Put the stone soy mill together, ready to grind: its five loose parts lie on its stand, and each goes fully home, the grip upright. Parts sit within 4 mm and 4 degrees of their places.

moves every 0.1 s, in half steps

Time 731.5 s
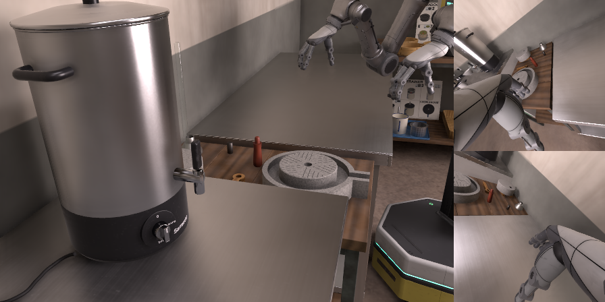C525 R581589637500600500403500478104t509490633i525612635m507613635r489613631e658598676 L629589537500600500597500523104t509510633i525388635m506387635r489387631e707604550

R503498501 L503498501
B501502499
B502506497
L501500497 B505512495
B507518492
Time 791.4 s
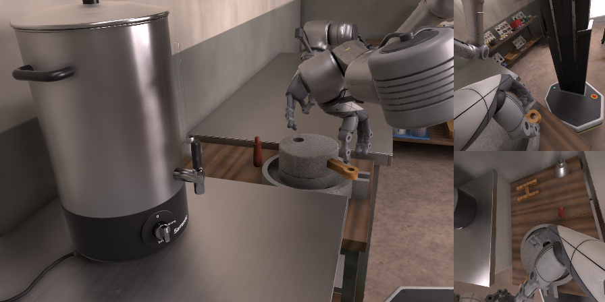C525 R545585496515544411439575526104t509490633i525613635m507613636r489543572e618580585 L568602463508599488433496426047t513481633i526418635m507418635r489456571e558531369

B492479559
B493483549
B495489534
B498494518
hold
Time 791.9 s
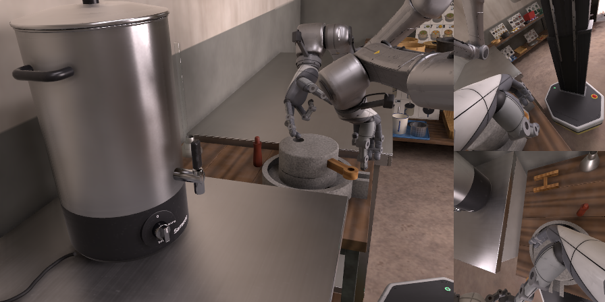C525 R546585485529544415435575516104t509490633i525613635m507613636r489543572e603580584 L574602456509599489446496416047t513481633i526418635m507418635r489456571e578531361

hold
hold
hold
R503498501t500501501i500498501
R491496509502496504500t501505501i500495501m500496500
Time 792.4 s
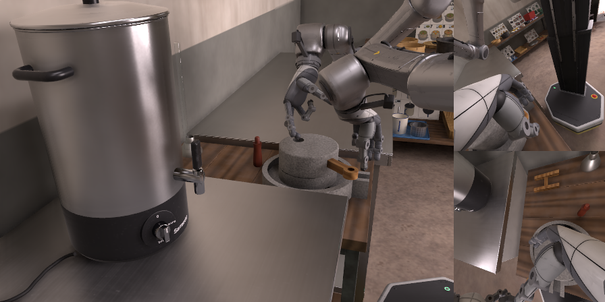C525 R545585484529544415435575516104t509490633i525612635m507613636r489543572e603580584 L573602456510599489446496416047t513481633i526418635m507418635r489456571e578531361

R477496520505492506500t501508501i500492501m500493500
R459496538511488513500t502510501i500491500m500490500
R442496553515484517500t501508500m500489499
R431496563516482519500m500489500
R427498565517480521500i501497499m500489500
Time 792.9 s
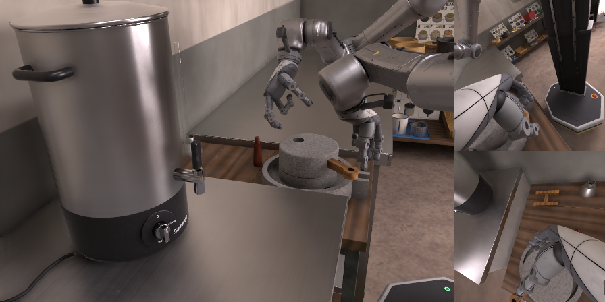C525 R532585497533556424425565515081t511503636i525600636m507599635r489543572e597571590 L573602456510599489446496416047t513481633i526418635m507418635r489456571e578531361

R430502566519480520500t498488497i500493499m500489500
R430502566519480520500t498488499i500490500m500489500
R427504565518480522500i500490500m500495500
R429506564518480522500i500490500m500495500
R431508563518480522500t500506501i500501500m500499500
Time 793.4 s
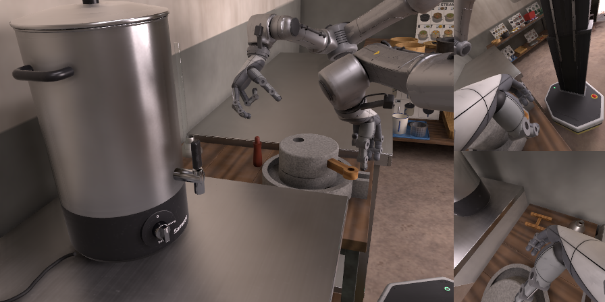C525 R512588516535574442412547507080t509490633i525587636m507586635r489543572e589559594 L573602456510599489446496416047t513481633i526418635m507418635r489456571e578531361

R431510563520480522500t501513502i500499500m500496499r500500498
R431510563520480522500t501504500i500497500m500498500r500500499
R433512562517480521500t500502499i500495500m500498500
R433516562518480522500t500502499i500495500r500500501
R433520562518482522500t501507500i500498500
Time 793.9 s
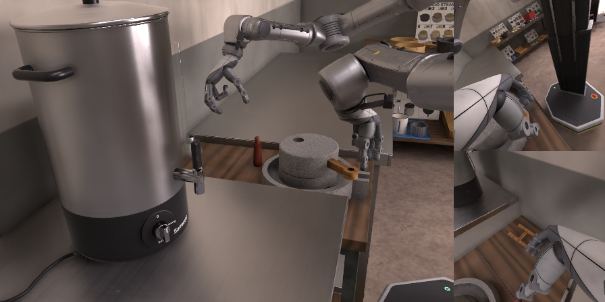C525 R492592535529588462404529494068t510499634i525583636m507582635r489543571e582552593 L573602456510599489446496416047t513481633i526418635m507418635r489456571e578531361

R434522561518482522500t502510500
R434526560520480522500t502511500
R435530559520480522500t502511500
R437534558518480522500t502511500
R440542554519480524500t500505500i500497500m500497500
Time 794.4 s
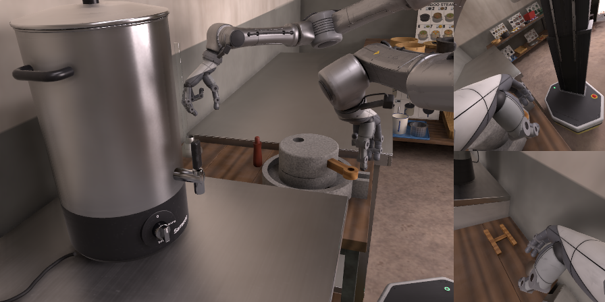C525 R472600553517597482403513478052t513514634i525582636m507582635r489544571e575549588 L573602456510599489446496416047t513481633i526418635m507418635r489456571e578531361

R444550550520480523500t500511499i500493499m500494499r500500497
R455560540518482522500t500501500i500500499m500501500r501500500
R469566531517482521500t500501500i500503500m500503500r500500501
R482554518514486515500
R492536506510492511500
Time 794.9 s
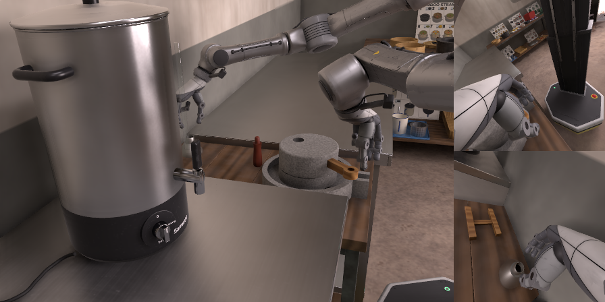C525 R460616565501600498407501463047t513519634i525582635m507582635r489543572e569550578 L573602456510599489446496416047t513481633i526418635m507418635r489456571e578531361

R500518500
hold
R504500496
hold
hold
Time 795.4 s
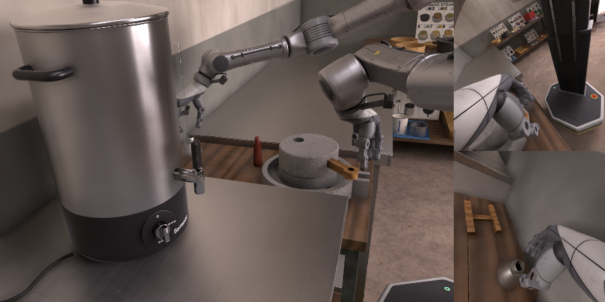C525 R459619565499600500408499461047t513519634i525582635m507582635r489544572e569552577 L573602456510599489446496416047t513481633i526418635m507418635r489456571e578531361

R503502496
R503508496
R502518495
R503526496
R504530494
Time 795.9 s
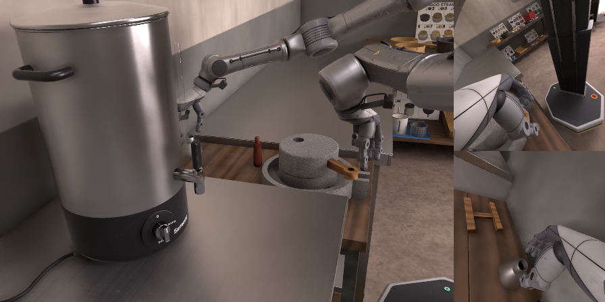C525 R459623565499600500408499461047t513519634i525582635m507582635r489544572e568553574 L573602456510599489446496416047t513481633i526418635m507418635r489456571e578531361

R504528496
R503520496
R503512496
hold
hold
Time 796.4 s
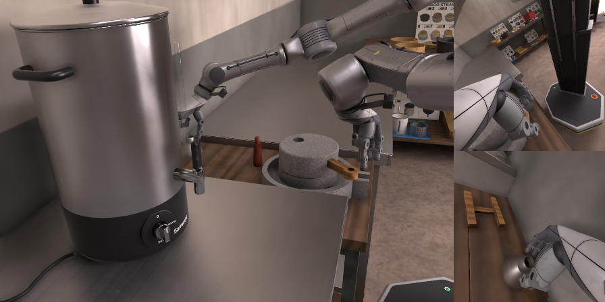C525 R459629564499600500408499461047t513519634i525582635m507582635r489544572e566554569 L573602456510599489446496416047t513481633i526418635m507418635r489456571e578531361

hold
hold
hold
R507494496
hold
R508494498
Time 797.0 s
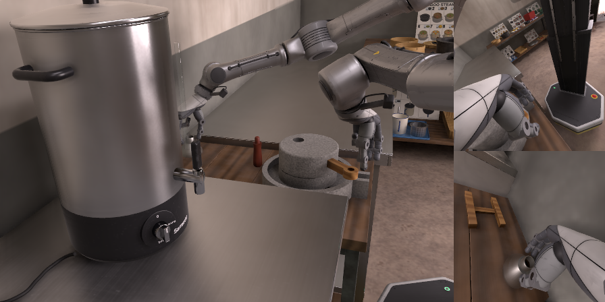C525 R459629564499600500408499462047t513519634i525582635m507582635r489544572e566554570 L573602456510599489446496416047t513481633i526418635m507418635r489456571e578531361

hold
hold
R504498498t500501500i500499500m500499500 Lt500501500i500498500m500498500
Rt501504500i500495500m500496500 L502496499t499505500i500495500m500495500
Rt501508500i500492500m500492500 Lt499508500i500492500m500492500
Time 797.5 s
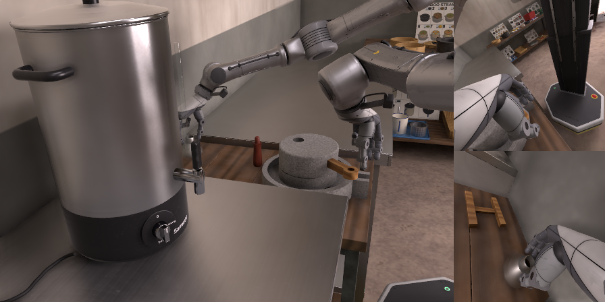C525 R459629564499600500408499462042t514521634i525579635m507580635r489544572e567554570 L573601456510599489446496416053t513484634i526415635m507414635r489456571e578531361

Rt502510500i500490500m500490500 Lt498510500i500490500m500490500
Rt502510500i500489500m500489500 Lt498511500i500489500m500489500
Rt501509500i500495500m500495500 Lt498511500i500489500m500489500
Rt500498500i500498500m500499500 Lt498511500i500489500m500489500
Rt500504498i500498499m500497498r500500499 Lt498510500i500490500m500490500
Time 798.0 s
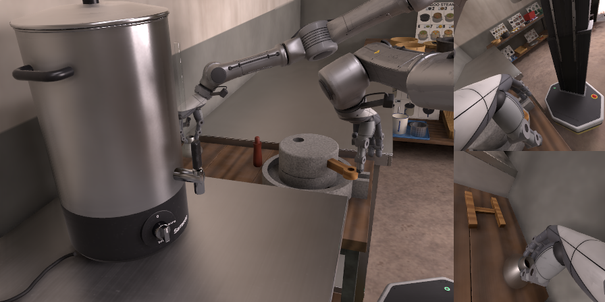C525 R459629564499600500408499462026t515529635i526570636m507573636r489544572e567554570 L573601456510599489446496416083t511499634i526399635m507399635r489456571e578531361

Rt501511497i499495498m500493497r500500497
Rt501516496i499493498m500492497
Rt501515496r500500497
Rt500510498i499496499r500500497
R504490498t500509498i499494498m500496499r500500497
